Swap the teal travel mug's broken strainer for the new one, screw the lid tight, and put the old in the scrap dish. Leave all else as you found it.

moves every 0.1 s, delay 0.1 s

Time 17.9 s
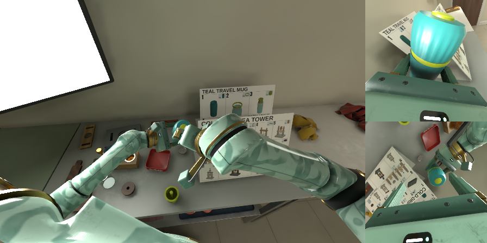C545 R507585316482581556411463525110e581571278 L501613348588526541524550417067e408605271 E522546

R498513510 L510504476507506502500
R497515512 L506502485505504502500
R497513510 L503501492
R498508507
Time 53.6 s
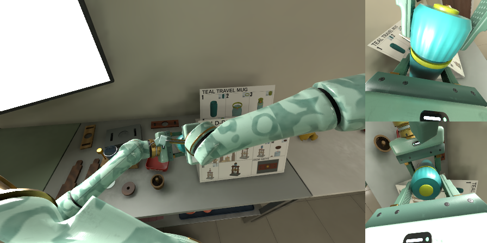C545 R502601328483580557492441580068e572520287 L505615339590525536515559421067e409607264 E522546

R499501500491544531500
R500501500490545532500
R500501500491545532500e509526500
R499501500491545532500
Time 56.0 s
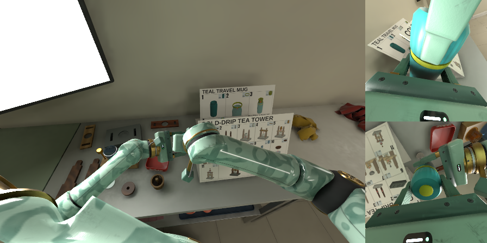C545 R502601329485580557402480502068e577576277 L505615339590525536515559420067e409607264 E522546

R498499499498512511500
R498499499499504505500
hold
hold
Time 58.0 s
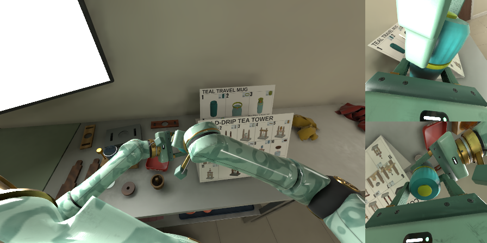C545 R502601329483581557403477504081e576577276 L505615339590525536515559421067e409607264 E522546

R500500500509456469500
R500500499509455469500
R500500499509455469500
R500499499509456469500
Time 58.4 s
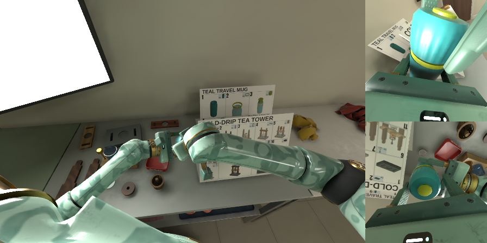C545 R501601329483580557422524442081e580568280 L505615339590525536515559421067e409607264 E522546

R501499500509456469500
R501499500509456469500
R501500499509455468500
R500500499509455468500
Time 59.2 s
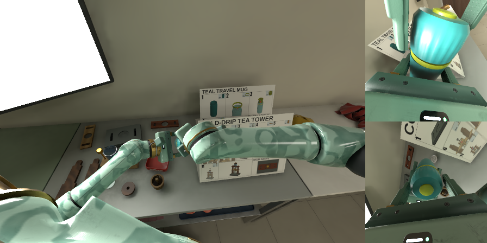C545 R501601329484581557568551447081e581548286 L505615339590525536515559421067e409607264 E522546

R500499500509455469500
R501499500509455469500
R501499500509455469500
R500499499509456469500
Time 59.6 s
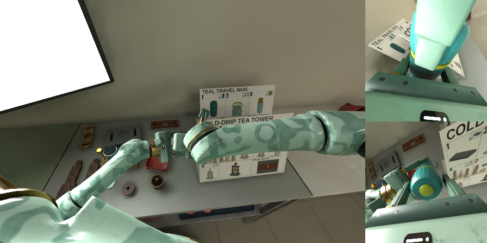C545 R502601329483581557599513511081e580539287 L505615339590525536515559421067e409607264 E522546

R500500499509458470500
R500500499507467477500
R500499500505477484500
R500499500502488492500
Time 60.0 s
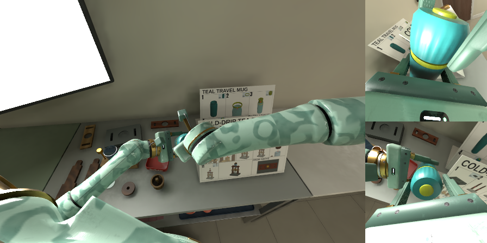C545 R502601329483580557575473560081e577531288 L505615339590525536515559421067e409607264 E522546

hold
hold
R501499499500501500475
hold
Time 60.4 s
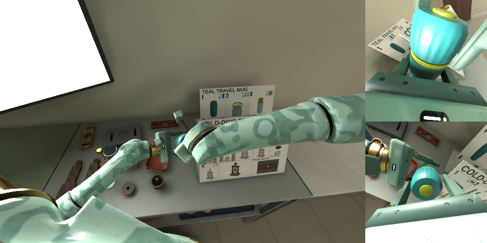C545 R501601329483581557569469565081e577530288 L505615339590525536515559421067e409607264 E522546

R500500500
hold
R500500500499504503500
R500500499496519514500
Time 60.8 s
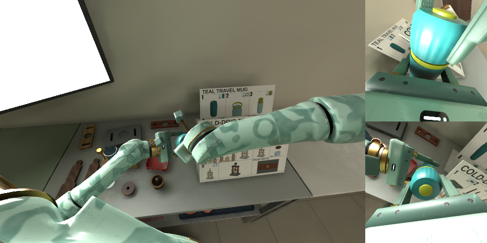C545 R502601329483581557570469564068e577530288 L505615339590525536515559421067e409607264 E522546

R499500499493534524500
R499500499492541529500
R499500499491542530500
R499501499491542530500
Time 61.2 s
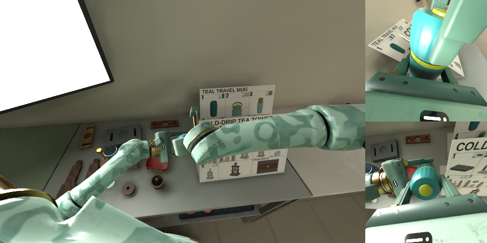C545 R502601329483580558598505522068e579535287 L505615338590525536515559421067e409607264 E522546

R499501499491542530500
R499500499491541530500
R499500499490541530500
R499500499490541530500
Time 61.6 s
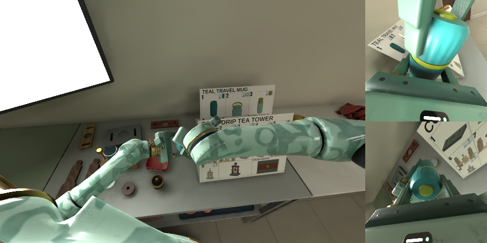C545 R502601329484580558579546460068e581544286 L505615338590525536515559420067e409607264 E522546

R498500499490541530500
R498500499491541531500
R498500499491541531500
R498500498490541531500
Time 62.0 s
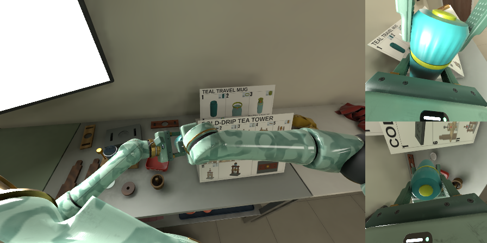C545 R502601329484580558514560421068e581553285 L505615339590526536515558420067e409607264 E522546

R498500498490541531500
R498500499491541531500
R497500499491541531500
R497500499491541531500
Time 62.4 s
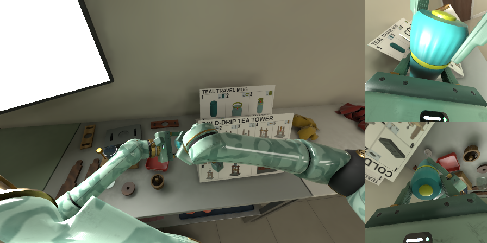C545 R502602329485580558441539430068e581562282 L505615339590526536515559420067e409607264 E522546

R497500499491541532500
R498499499491540532500
R498499499492537529500
R497499499494528522500
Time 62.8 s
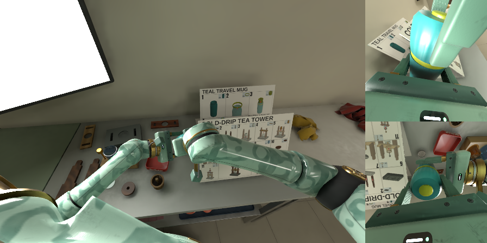C545 R502602329485580557402496479068e579571279 L505615339590526536515559420067e409607264 E522546

R497499499496518515500
R497499499497513511500
R498499499498510509500
R498499500498507507500
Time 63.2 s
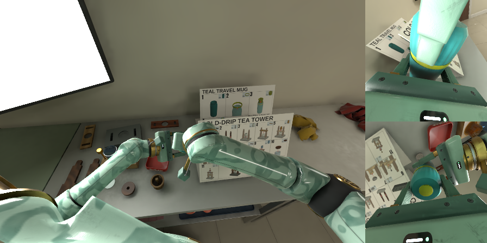C545 R502602329485581557402479505068e576576277 L505615338590527534512559420067e408606265 E522546

hold
hold
R498499499500503504520 L501498501501496497500
hold
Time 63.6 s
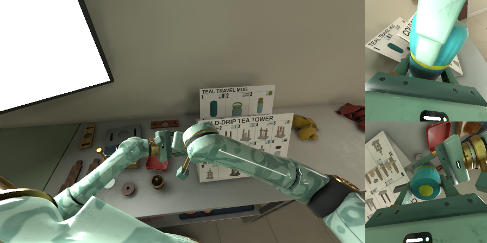C545 R502602329485581557403477507068e576577276 L505615338590528533511559420067e408606266 E522546

hold
R500499500 L500499499
R500499500
R501496497500499500500
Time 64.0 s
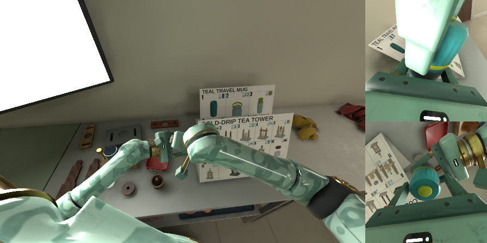C545 R501602329484580557404474509088e576578276 L505615339590525536515559421067e409607264 E522546

R502490493500496498500
R505479486501491494500
R507470479503486490500
R506474483504480488500 L498498504499499500500
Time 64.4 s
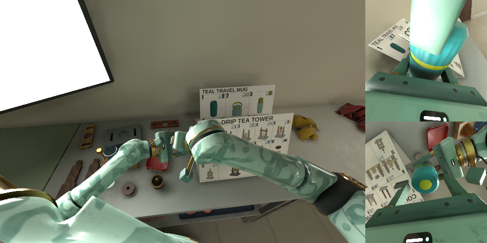C545 R503595325483580557402479500088e578575277 L505615339590525536515559421067e409607264 E522546

R504488494504474486500 L495497511497497499500
R503498504505469484500 L490496523493495497500
R503502508506466484500 L484493536489492496500
R503503508507466484500 L483493546486489495500
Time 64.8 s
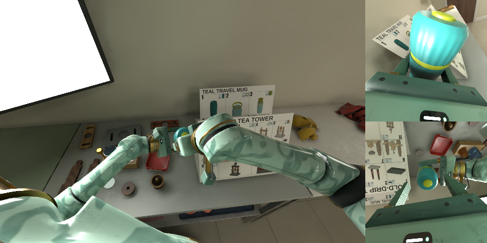C545 R505591323477581555409502459088e583569278 L502614346588526539521552417067e409607267 E522546

R502503508508466484500 L485496551486488494500
R502503507509466485500 L492503553486488493500
R503504507510466486500 L501510553487488492500e530504527
R502505507512465486500 L511517550488488492500
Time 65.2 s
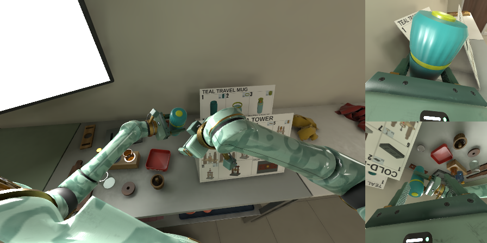C545 R506592327469580551444528422088e588567277 L497614368584527548540531414067e413606279 E522546

R500505506512466486497 L518522546489489493500
R499507505513466486500 L521525543490490494500
R497509503514466487500 L523526542491491494500
R495511501515466487500 L522528538492492494500
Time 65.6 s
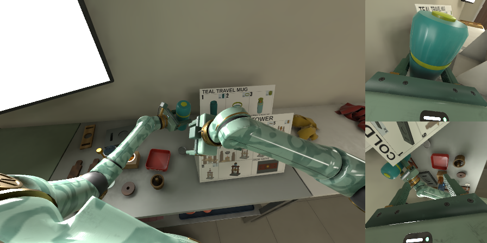C545 R505595329461579547496550414085e592566275 L505624389579526556555511417067e430606290 E522546

R493513500515467488495 L519529532493493495500
R491515499516468488500e499508496 L513531521495495497500
R489516497517467488497e498509496 L507532509498497499500
R487519495518467489500 L502527501
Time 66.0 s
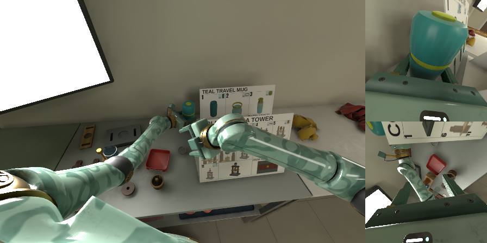C545 R502602329452576544545564438077e592568274 L512637401576525560562500421067e448601301 E522546

R485521494519468489495 L501518498
R484523492519468489500 L501509499
R482524491520469490495 L501503499500500500500
R480526490521469491500 L500500499
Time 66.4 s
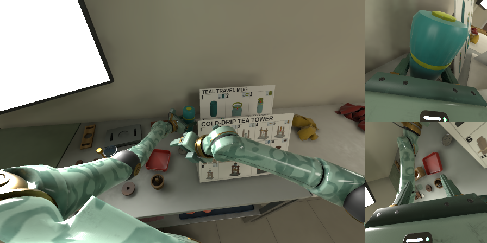C545 R495611327445573539575564486067e590572273 L513643401576525560562500422067e454598305 E522546

R478528488522469491494
R478529488522470491500
R477530488523470491494
R477530487524470492500
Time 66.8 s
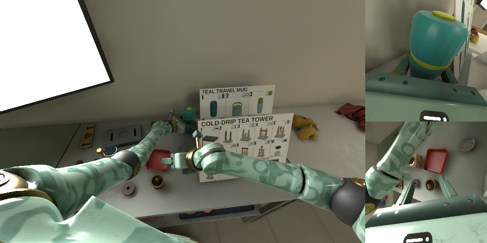C545 R486624323437569536577548541055e586575274 L513643401576525560562500422067e454598305 E522546

R477530487524471493495
R478529488525473493500
R479527489524474494500
R483522490520479495500
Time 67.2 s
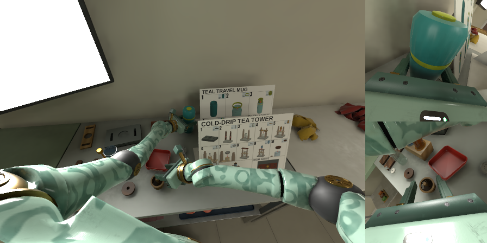C545 R476637317430564532554517582050e578577275 L513643401576526560562500422067e454598305 E522546

R488515493514486496500
R493508496507493498500
R498502499503497500500
R500500499
